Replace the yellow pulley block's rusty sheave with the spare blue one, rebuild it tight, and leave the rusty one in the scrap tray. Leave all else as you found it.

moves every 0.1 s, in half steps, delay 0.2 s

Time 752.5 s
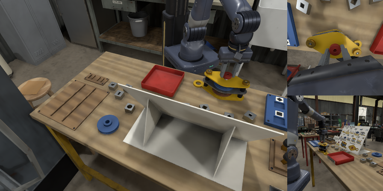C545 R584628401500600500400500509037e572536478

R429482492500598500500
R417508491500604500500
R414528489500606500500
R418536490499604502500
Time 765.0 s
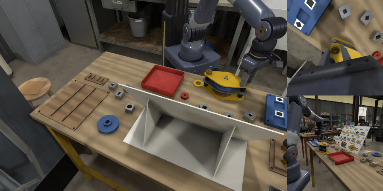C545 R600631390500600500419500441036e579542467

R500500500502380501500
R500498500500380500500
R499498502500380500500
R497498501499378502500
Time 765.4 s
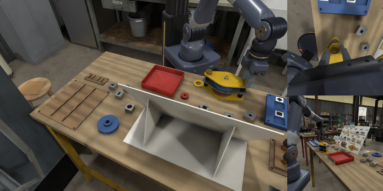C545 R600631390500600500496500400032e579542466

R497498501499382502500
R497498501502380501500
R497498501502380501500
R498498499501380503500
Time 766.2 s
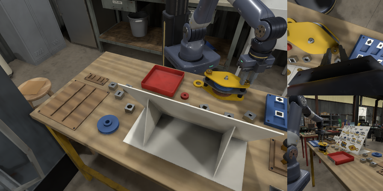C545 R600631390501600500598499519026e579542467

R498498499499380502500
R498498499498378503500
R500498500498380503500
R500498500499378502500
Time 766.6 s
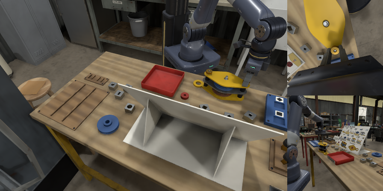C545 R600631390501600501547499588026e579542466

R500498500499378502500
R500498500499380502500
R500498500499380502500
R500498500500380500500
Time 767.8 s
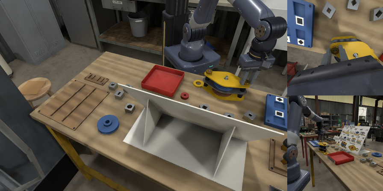C545 R600631390500600500400500494026e579541467

R499498502500620500500
R499500502500622500500
R499500502500622500500
R499500502500622500500
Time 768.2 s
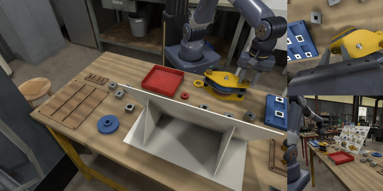C545 R600631390500600500419500559036e579542467

R500498500498620499500
R500498500498622499500
R499498502499620497500
R499500502499622497500
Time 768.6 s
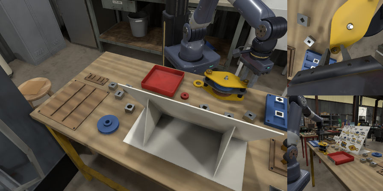C545 R600631390500600500486500599036e579542467

R497500501500620500500
R499500502500620500500
R499498502499622497500
R499498502499620497500
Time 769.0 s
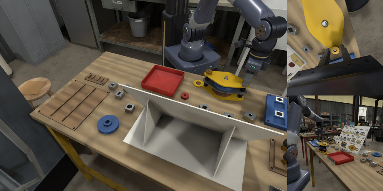C545 R600631390500600500568500573036e579542467

R499498502500622500500
R500500500500622500500
R500500500498620499500
R497498501498622499500
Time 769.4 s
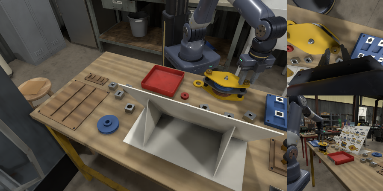C545 R600631390500600500600500491036e579542467

R499498502499620497500
R499498502499620497500
R499500502498620499500
R499500502500622500500
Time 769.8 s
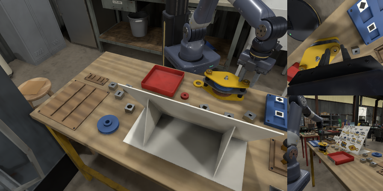C545 R600631390500600500545500411036e579542467

R500498500500622500500
R498498499498620499500
R499498502498620499500
R499498502498612499500
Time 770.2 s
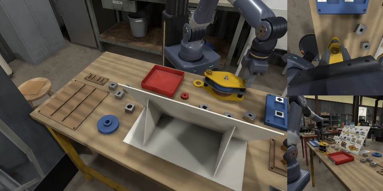C545 R600631390500600500468500405036e579542466

R499500502498570499500
R499500502500526500500
hold
R500498500500500500500
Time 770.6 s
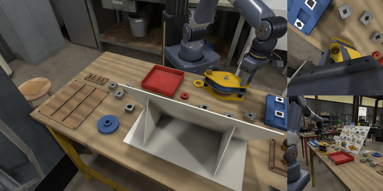C545 R600631390500600500413500451036e579541467

R500498500500492500464
R499498502500450500500
R499500502500404500500
R499500502500384500500
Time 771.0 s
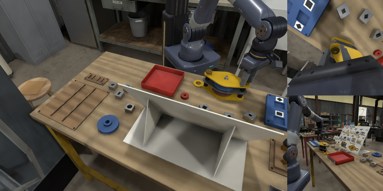C545 R600631390500600500413500451036e579542467

R499500502502380501500
R499500502502380501500
R499500502500378500500
R499500502500378500500
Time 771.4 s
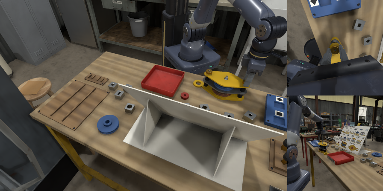C545 R600631390500600500472500404026e579542467

R499500502502380501500
R499500502501380503500
R497500501501380503500
R497500501502380501500
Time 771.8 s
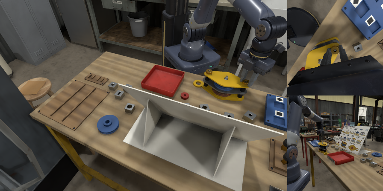C545 R600631390500600500559500419026e579541467

R498500499502380501500
R498500499501380503500
R498500499499382502500
R498500499499378502500
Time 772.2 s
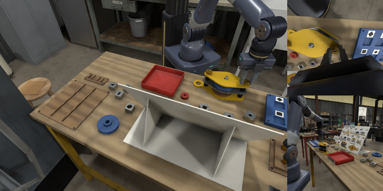C545 R600631390501600500600499496026e579541467

R500500500499380502500
R500500500499378502500
R500500500498378503500
R500500500498378503500
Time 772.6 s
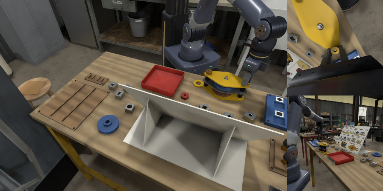C545 R600631390501600500566499575026e579542467

R500500500499380502500
R500500500499378502500
R500500500500380500500
R500500500500378500500
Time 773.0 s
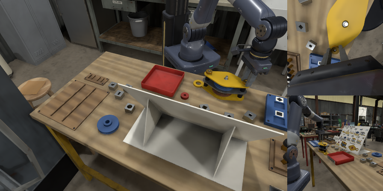C545 R600631390500600500482500598026e579542467

R500500500500378500500
R500500500500378500500
R500500500499388502500
R500500500499432502500
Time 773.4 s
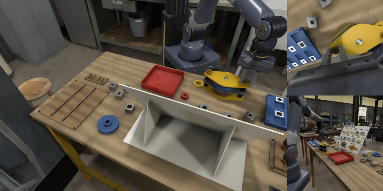C545 R600631390500600500412500547026e579542467

R500500500500474500500
hold
hold
R499500502500550500514
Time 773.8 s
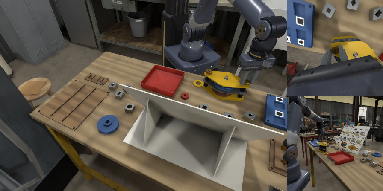C545 R600631390500600500400500494026e579541467

R499500502500602500510
R500500500500620500500
R500498500500620500500
R499498502500622500500
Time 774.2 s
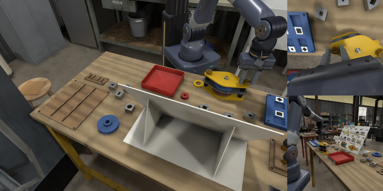C545 R600631390500600500405500531036e579541467

R499498502498620499500
R499500502498618499500
R499498502499622497500
R497498501499620497500
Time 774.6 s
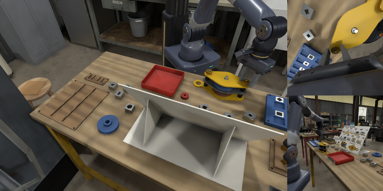C545 R600631390500600500464500593036e579541467

R497498501500620500500
R499500502500620500500
R500500500498622499500
R500500500499620497500
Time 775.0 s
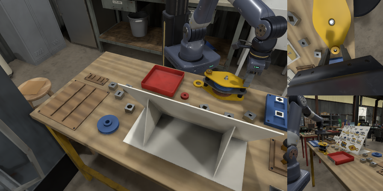C545 R600630390500600500561500580036e579541467

R499498502499620497500
R499498502500618500500
R499498502500622500500
R500500500498620499500
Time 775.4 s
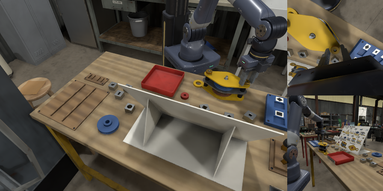C545 R600631390500600500599500514036e579541467

R499500502498622499500
R499498502499620497500
R499498502499622497500
R497498501498620499500
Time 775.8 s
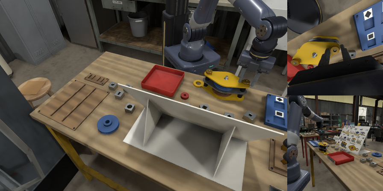C545 R600631390499600500573500431036e579542467

R499500502500622500500
R500500500500620500500
R500500500498620499500
R499498502498622499500
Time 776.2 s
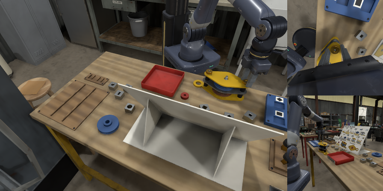C545 R600631390500600500491500400036e579541467

R499498502498614499500
R499498502500572500500
R499500502500526500500
hold
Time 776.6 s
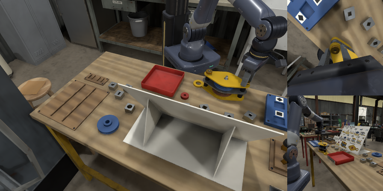C545 R600631390500600500414500449036e579541467

hold
R500498500500450500464
R500498500500400500500
R499498502500380500500
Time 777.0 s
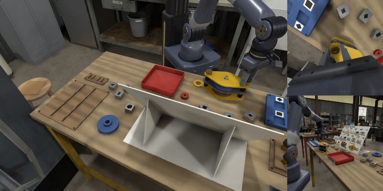C545 R600631390500600500412500453036e579542467

R499498502500382500500
R497498501502378501500
R497498501501378503500
R497498501499380502500
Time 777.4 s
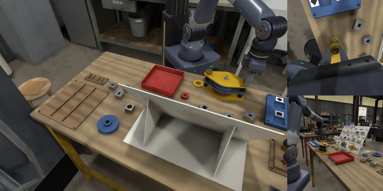C545 R600631390500600500472500404026e579541467

R497498501500380500500
R497498501502380501500
R498498499501382503500
R498498499499378502500
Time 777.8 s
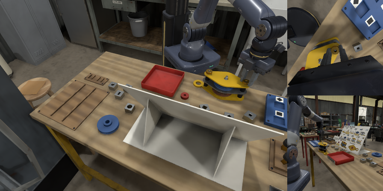C545 R600631390500600500559500419026e579541467

R498498499499378502500
R498498499501378503500
R498498499499380502500
R498498499499378502500
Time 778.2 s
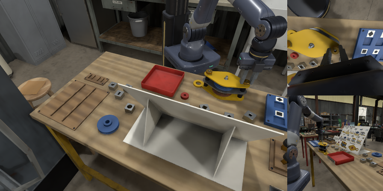C545 R600630390501600500600499495026e579541467

R498498499499378502500
R500498500499380502500
R500498500499382502500
R500498500499378502500
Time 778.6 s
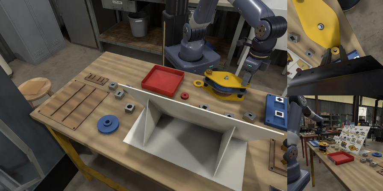C545 R600630390501600501565499576026e579541467

R500498500499378502500
R500498500499378502500
R500498500499380502500
R500498500499380502500
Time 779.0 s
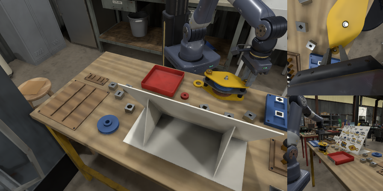C545 R600630390500600501471499596026e579542466

R500498500500378500500
R499498502500380500500
R499498502500386500500
R499498502500428500500
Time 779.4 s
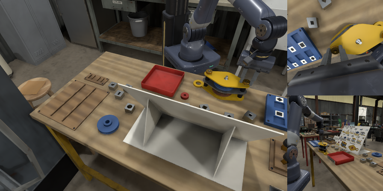C545 R600630390500600500412500547026e579542467

hold
R499500502500496500500
hold
hold
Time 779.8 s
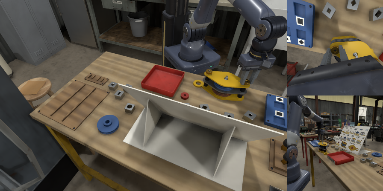C545 R600630390500600500400500495026e579541467

R499500502500550500515
R499500502500600500510
R499498502500620500500
R499498502498620499500
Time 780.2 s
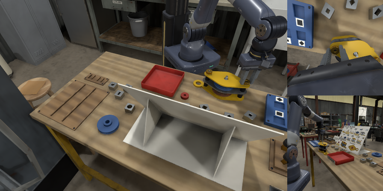C545 R600630390500600500400500508033e579541467

R500498500498620499500
R500498500500618500500
R499500502501620498500
R499500502498622499500
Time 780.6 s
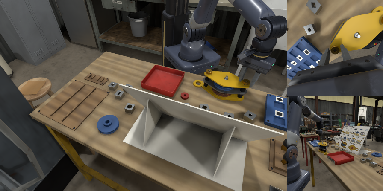C545 R600630390500600500454500589036e579542467

R499498502498620499500
R499498502498618499500
R497500501501620498500
R499500502501620498500
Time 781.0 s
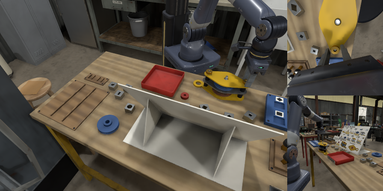C545 R600630390500600500541500591036e579541467

R500498500498622499500
R500498500498620499500
R499498502499620497500
R499500502501622498500
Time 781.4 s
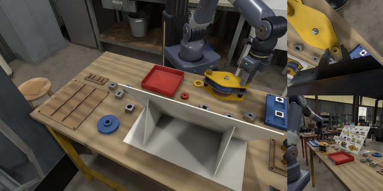C545 R600630390500600500594500535036e579541467

R499498502500620500500
R500500500498622499500
R499498502498622499500
R497498501498620499500
